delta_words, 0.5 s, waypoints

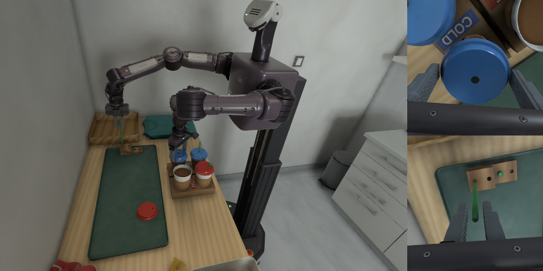R -400 645 1023, 0 100 0, 99 0 16, 20. L -65 696 871, 0 100 0, -50 0 -86, 92. Base. Camera 838, 5 55 83, 100 -9 0

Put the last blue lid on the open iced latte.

R right 0 tipaway 0 L down 1 tipaway 0 open 15 B500501500
